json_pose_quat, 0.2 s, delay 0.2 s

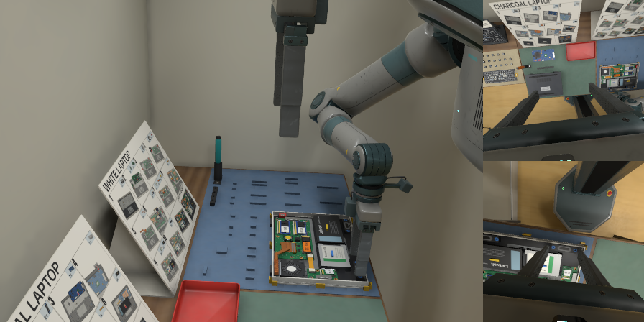R 259 -161 41, 1 0 -100, 4 100 0, 74. L 486 194 513, 0 0 -100, 0 -100 0, 128. Base. Camera 550 908 736, -1 -92 -39, -100 -1 3
{"right": {"position": [0.259, -0.161, 0.041], "rotation": [0.004, 0.022, 1.000, -0.002], "gripper": 0.074}, "left": {"position": [0.486, 0.194, 0.513], "rotation": [0.000, 1.000, 0.001, -0.001], "gripper": 0.128}, "base": [0.000, 0.000, 0.000]}

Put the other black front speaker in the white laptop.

{"right": {"position": [0.342, -0.222, 0.126], "rotation": [0.001, 0.023, 1.000, 0.002], "gripper": 0.114}}
